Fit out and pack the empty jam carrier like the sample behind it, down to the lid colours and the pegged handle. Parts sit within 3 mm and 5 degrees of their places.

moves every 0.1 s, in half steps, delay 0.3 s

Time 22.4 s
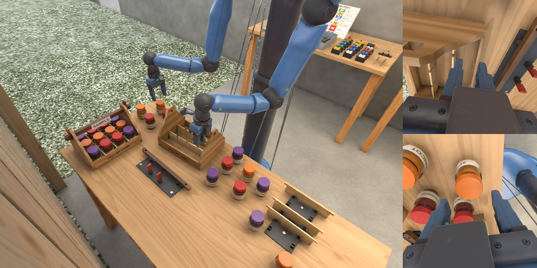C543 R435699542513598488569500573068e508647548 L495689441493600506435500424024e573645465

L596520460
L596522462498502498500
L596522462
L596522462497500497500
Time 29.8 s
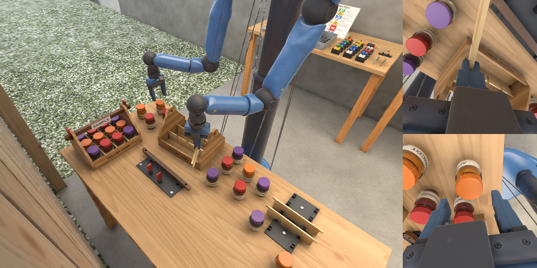C543 R435699542513598488569500573068e508647548 L492683431502600505403501525004e563640458

L513548583504532499500
L514542571502528500500
L511530551502520500500
L507518529502512500500
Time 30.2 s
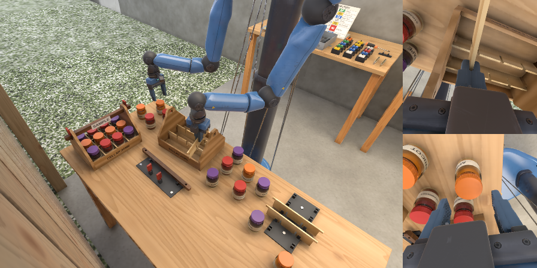C543 R436699543513598488569500573068e508647548 L494694453505600508413500550004e568643466

L503510514
hold
hold
hold
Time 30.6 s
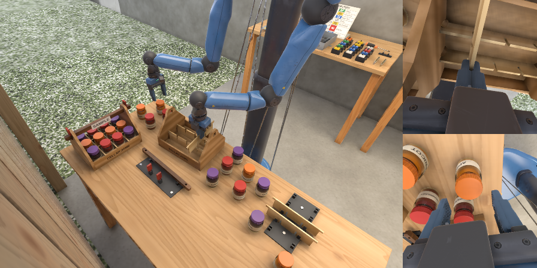C543 R435699543513598488569500573068e508647548 L496700463506599508421500561004e571644469

L500512500
L500522500
L502524500
L500520500
L500516500
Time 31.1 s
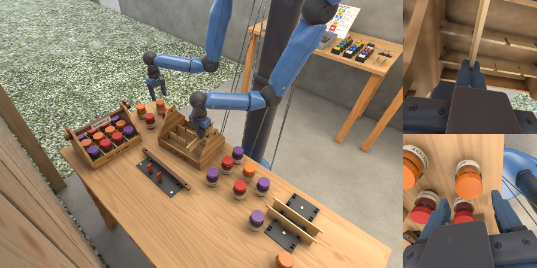C543 R435699542513598488569500573068e508647548 L496701463506599508421500561004e571644469

L500514500
L500512500498500502500
L500510498
L500508498498500502500
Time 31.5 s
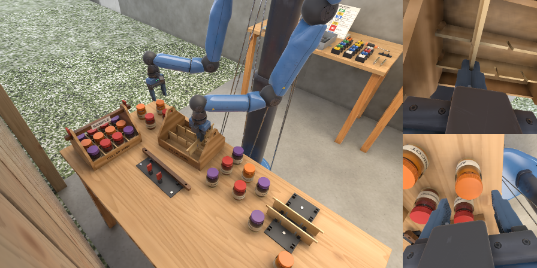C543 R435699542513598488569500573068e508647548 L496705463506599508421500561004e571644469

L498506498497500503500
L498508498495500503500
L498508498495500503500
L500508498495500505500
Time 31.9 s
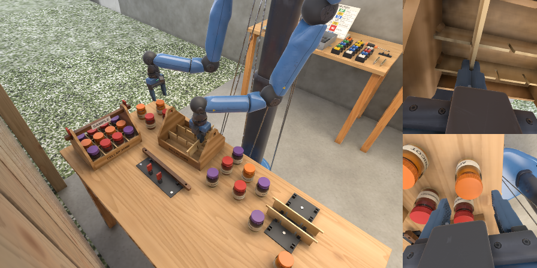C543 R436699543513598488569500573068e508647548 L496707463505600507421500561004e572645469

L500510500495500505500
L500512500495500503500
L500512500495500503500
L500512500
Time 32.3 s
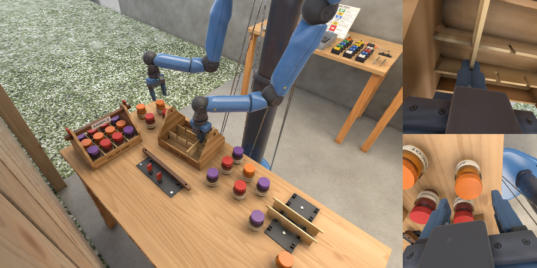C543 R436699543513598488569500573068e508647548 L496708463502600504421500561004e574645470

L500514502
L500514500
L500512500
L500516500
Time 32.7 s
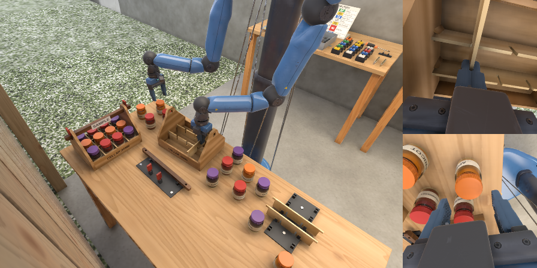C543 R436699543513598488569500573068e508647548 L496711463500600500421500561004e575645471

R500504500 L500522502
R500520500 L500526502
R500536500 L502524500
R500544500 L502514500
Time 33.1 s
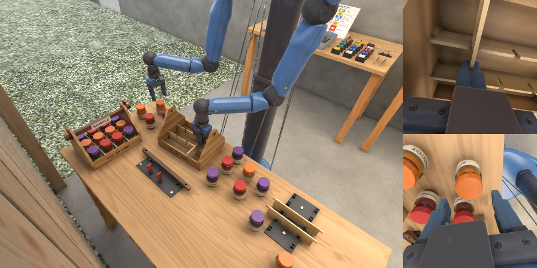C543 R435699542513598488569500573068e508647548 L496713463500600500421500561004e575645471

R500544500502500500491 L500506500
R500534500 L500504502
R500520500 L500504502
R500510500
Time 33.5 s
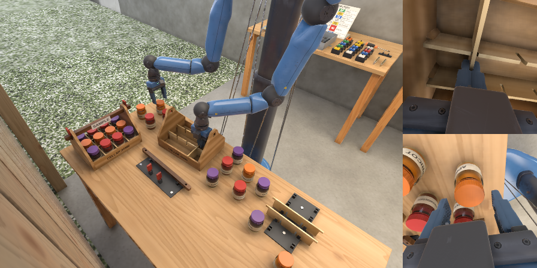C543 R435706542513598488569500573068e508647548 L496718463500600500421500561004e574645471

L502504500
hold
R500502502500500500479
L500502500
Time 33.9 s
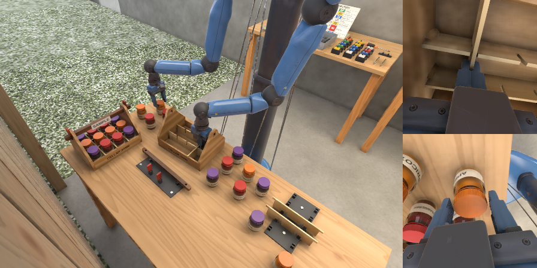C543 R435711542513598488569499573059e507647548 L496718463500600500421500561004e574645471

hold
hold
hold
hold
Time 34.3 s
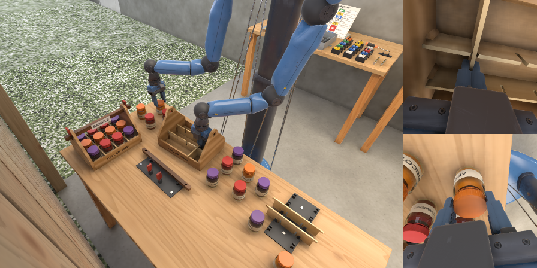C543 R435711542513598488569500573049e507647548 L496718463500600500421500561004e574645471

hold
hold
hold
hold
L500502500500500500514
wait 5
R500494502 L500492502
R502476502 L500476502
R509454496501500504500 L498458498
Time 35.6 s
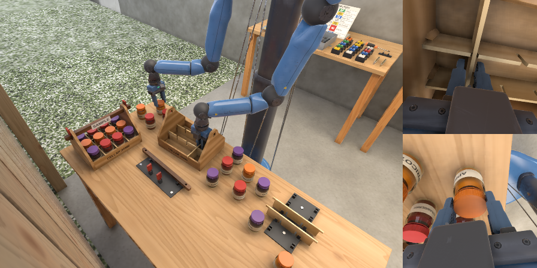C543 R435711542513598488569500573049e507647548 L496718463500600500421500561018e574645470

R522434489506502507500 L494446491500496500500
R541426481510502510500 L487438478500490500506
R561428472513502513500 L479430460500482500500
R574438463513502513500 L481428443502472500500
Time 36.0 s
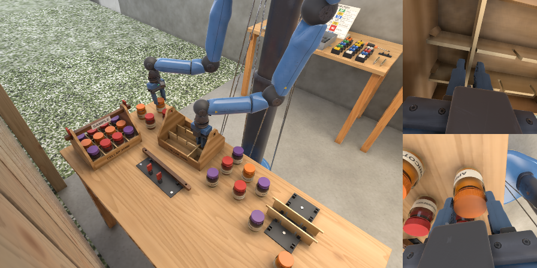C543 R436705542512599489569500572049e509647548 L496713463500600500421500561018e575645471

R578448456511500512500 L491434432502468500500
R583458449508500508500 L509448428502466498500
R585468442505498505500 L525462427502464498500
R584478434500496500500 L543478429503466497500
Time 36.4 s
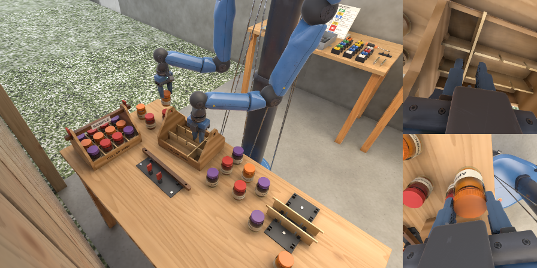C543 R448689536502600498570500571049e525647549 L492697455500600501413499550024e571644468

R582488426495496495500 L560490429504466499500
R578498419492494492500 L571500431502466500500
R573504412490494490500 L577506432502468500500
R565508407489494488500 L579512433504468499500
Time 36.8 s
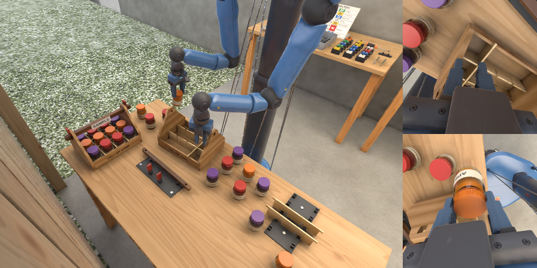C543 R467681524498600503569500572049e537645558 L497688439501600503403500525024e571644464

R560512402489494488500 L580516437504470499500
R553514396491494488500 L581518441504470499500
R546512393492496490500 L581520443502472500500
R540512393492496494500 L583522442502472500500
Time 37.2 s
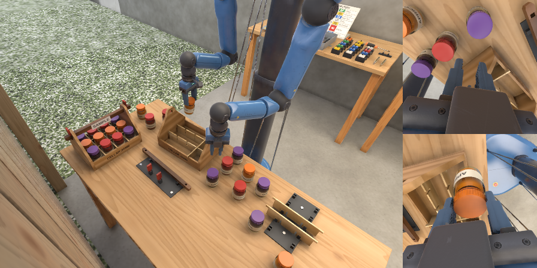C543 R483681505504600497566500575049e532645564 L514688423499600506400499499024e580646463

R535512392495496495500 L583522442504472499500
R532510396497498495500 L586524444504472499500
R527510408497498495500 L584524444502472500500
R518508426 L584524444502470502500
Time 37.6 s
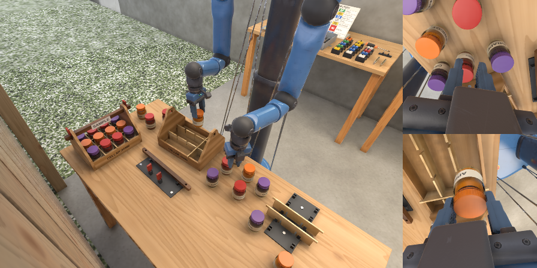C543 R494684483511599492563500578049e522647557 L532692410497600509403499477024e587647464

R511504450 L584524444502470502500
R506502474498500498500 L584522444502470502500
L584522446502470502500
L577522450502470502500
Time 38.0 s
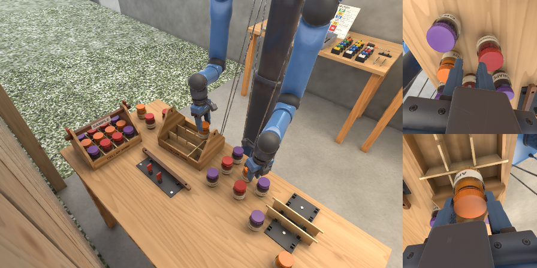C543 R500686463514599490562499579049e516647543 L551697398494599512410500455024e590647463

L566518455502474502500
L552514466502480500500
L534510478500486500500
L518508488
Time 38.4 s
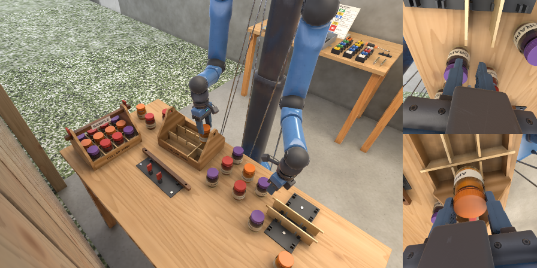C543 R501686460514598489562499579049e515647541 L569702386489599512423499436024e591646457

L505504495500498500500
hold
hold
hold
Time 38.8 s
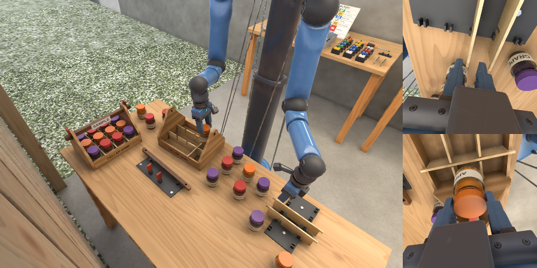C543 R501686460514598490562499579049e515647541 L577704380487598512431500428024e593645453

R505514495 L514508489
R510528490 L525516476
R512542489 L537522465
R508552492 L544526459
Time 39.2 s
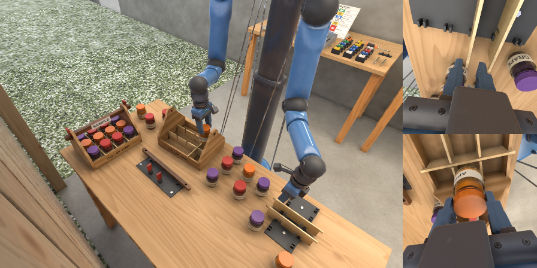C543 R501686460514598489562499579049e515647541 L577704380487598512431500427024e593645453

R505560497 L541530462500500498500
R502562502 L532532470
R500550502 L521534483
R500534502 L510536492
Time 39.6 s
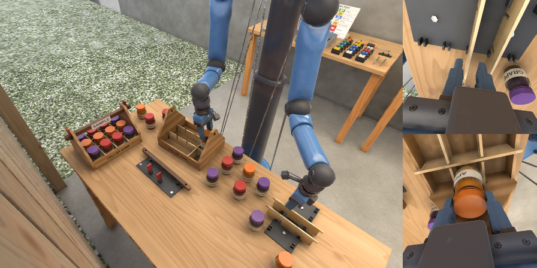C543 R503695458514598490562499579049e515647541 L585708373487598512431500428024e594643446

R500524502 L503530497
R500518500 L502520500
R500510500 L500512500
hold
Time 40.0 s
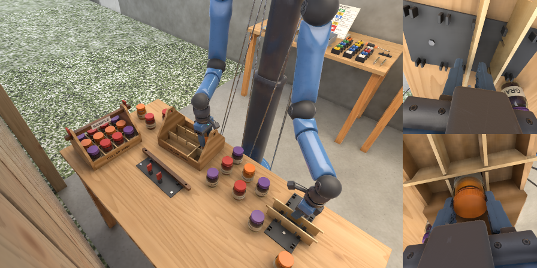C543 R503706458514598490562499579049e515647541 L590715369488598512431500428024e595641440

hold
R500502500498498500510 L500500500500500500476
R500502502500498500508
R500502500500500500500
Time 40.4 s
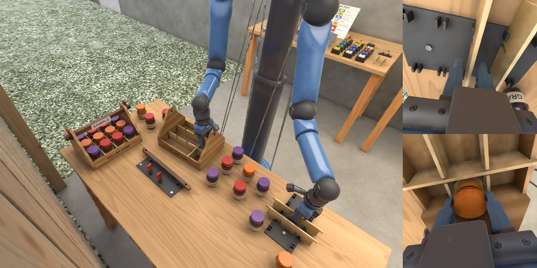C543 R503709458514598490562499579049e515647541 L590718368488598512431500428024e595641439

hold
hold
hold
R500500502 L500500502
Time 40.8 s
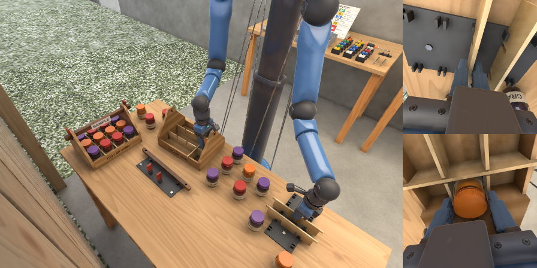C543 R503709458514598489561500579057e515647541 L590718368488598512431500428005e595641439

R500484502 L500486500
R498468502 L498468500
R497462507 L493456504500502500500
R493462516 L481450506500504500500
R480466539503498503500 L454448514500508502500
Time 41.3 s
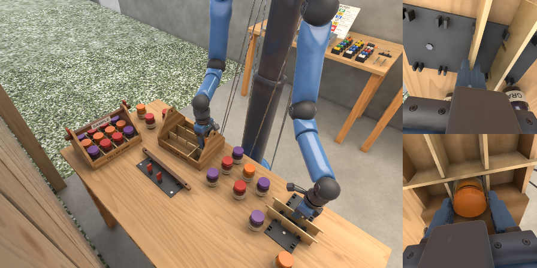C543 R503707458514598489561500579057e515647541 L590716368488599512431500428004e595641439

R467472565506498507511 L429450522502512502500
R457474583506498509500 L412458526502514502500
R451476593508496508500 L404464530503516503500
R452478595508496508500 L401468534505516503500
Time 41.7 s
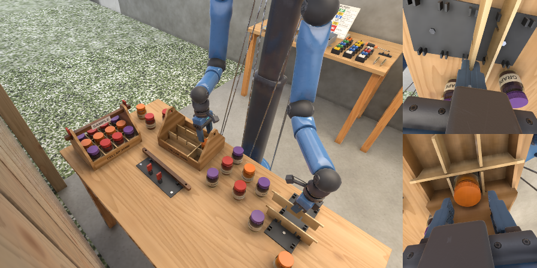C543 R501698462513599490561500579057e516647544 L585705370488599512429500430004e594642443

R449478593508498510500 L401472534505516503500
R447480594509496512500 L401476534503518503500
R445482592509496512500 L402478536503520503500
R442486591509496512500 L402480538503520503500
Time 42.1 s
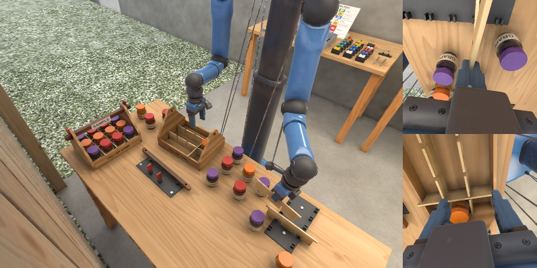C543 R491692482507600495559500581068e521647556 L564696377489598516421501439004e588643445

R436488588509496512500 L401482541502520502500
R426494580509494512500 L401486545502520502500
R415502570509494514500 L404486546505522503500
R406510554509494514500 L407488552505524503500
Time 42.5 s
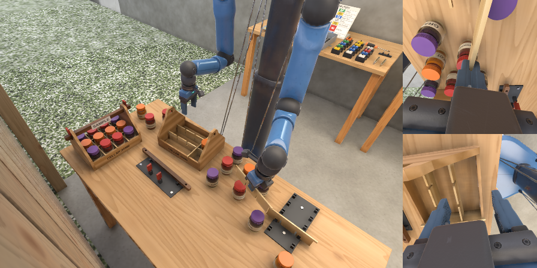C543 R479687502499600501557500582068e529645562 L542691385489598519413500451004e582643446

R399518541509494514500 L408492555502524502500
R392524532509492512500 L412496563502526502500
R392526528509492512500 L417496568502528502500
R394526528507494513500 L425500576502530502500
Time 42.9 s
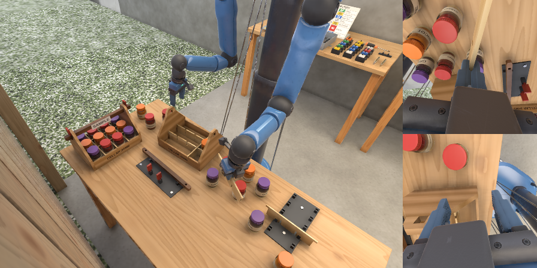C543 R461687518489599506553500585068e532646558 L521687396492597523406500467004e573641445

R394526528505494513500 L432504583504532501500
R393526526505492511500 L444510590502534502500
R397526525507492511500 L454514594502536500500
R407522523507494511500 L463518599502536500500
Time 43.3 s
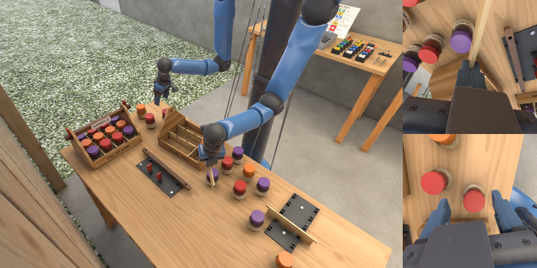C543 R438692525481597511549500587068e522647550 L502687411497597526401500488004e564639447

R420518518504496509500 L469522599502536502500
R443514511502496508500 L478526601500536502500
R466510505 L484526602500536500500
R486504503 L486526604500536500500
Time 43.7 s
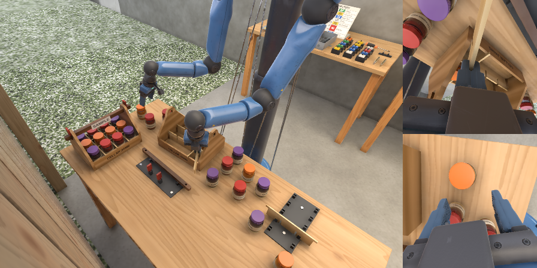C543 R416697530473595514544499590068e509647545 L491689432505596527401501516004e559638453

L486526602500534502500
R500502500 L485524589500530502500
L486520575502526500500
L489516552502520500500
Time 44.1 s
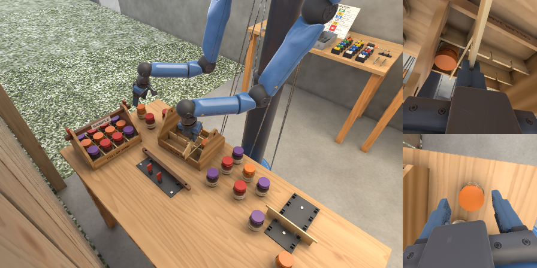C543 R407699532470594514543500590068e503646544 L486695455512596524410501543004e556638462

L492510530500512502500
L499504515
hold
hold
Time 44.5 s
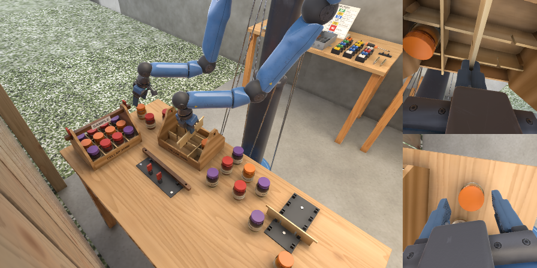C543 R407699532469594514543500590068e503646544 L483699472517596522420500560004e553637468

L500502498
hold
L498504500
L500512500
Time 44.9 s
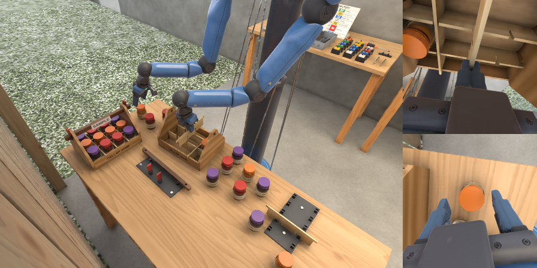C543 R407699532469594514543500590068e503646544 L483699473516596521421500562004e553637469

L500522498
L500524498
L498520498
L500516500
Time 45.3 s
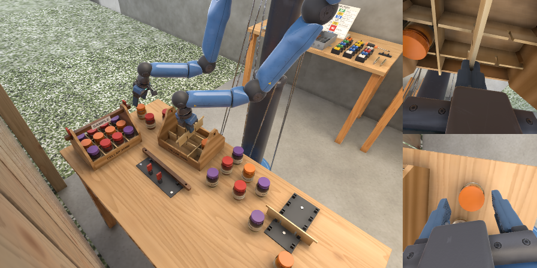C543 R407699532469594514543500590068e503646544 L483700473516596521421500562004e553637468

L500512500
L500510500
L498510498498500500500
L498508498496500501500
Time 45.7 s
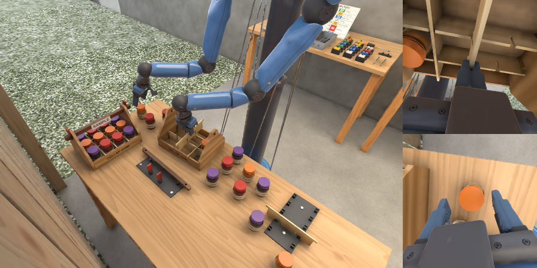C543 R407699532469594514543500590068e503646544 L483705473516596521421500561004e552637468

L500508498497500503500
L500508498497500505500
L500508498495500505500
L500510500493500504500
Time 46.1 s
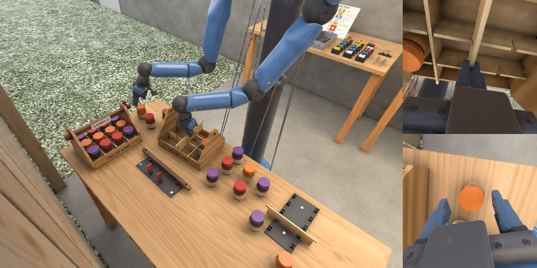C543 R407699532469594514543500590068e503646544 L482706473516597520421501562004e551637468

L500510500495500503500
L500512500495500503500
L500512500497500503500
L500512500497500503500
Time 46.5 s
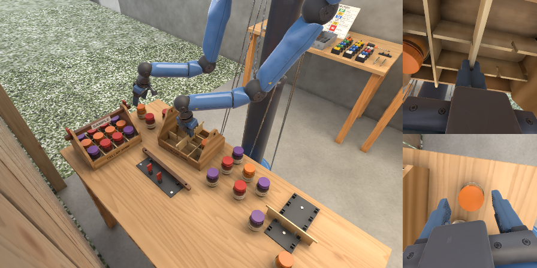C543 R408699532469594514543500590068e503646544 L483708473513598516421500562004e554638469

L500514500
L500514500
L500514500
L500518500
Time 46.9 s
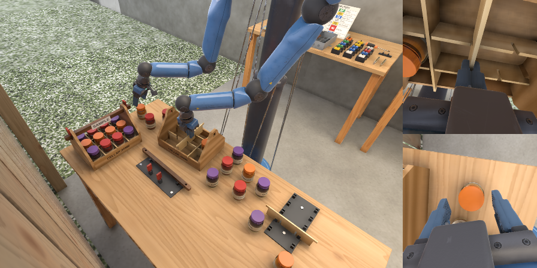C543 R408699532469594514543500590068e503646544 L483710473511598514421501562004e555638470

L500522500
L500524500
L500524500
L500514500
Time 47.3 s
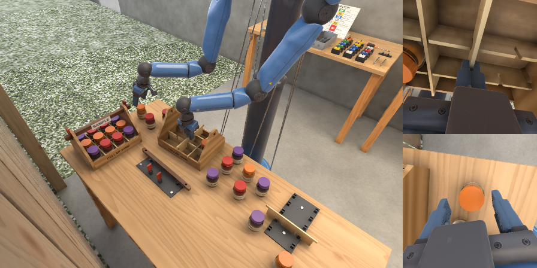C543 R407699532469594514543500590068e503646544 L483713473511598513421501562004e554638470

L500506500
L500504500
L502506500
hold
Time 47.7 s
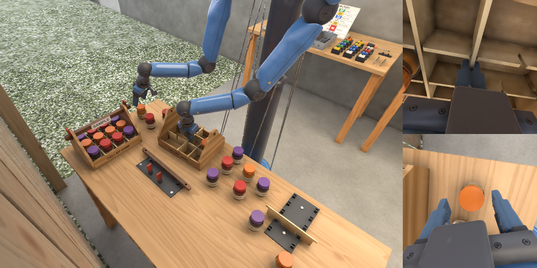C543 R407699532469594514543500590068e503646544 L483717473511598513421501562004e553637470

hold
L500502500
hold
hold
hold
L500502500500500500514
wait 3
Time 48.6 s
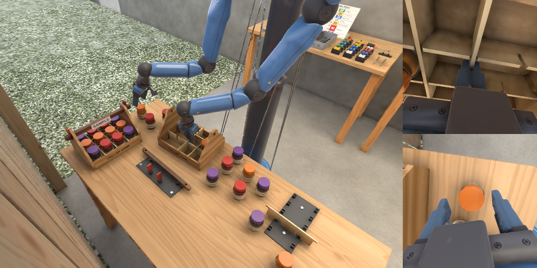C543 R407699532469594514543500590068e503646544 L483717473511598513421501562004e553637470

hold
hold
L500496500
L500480502
L502464500
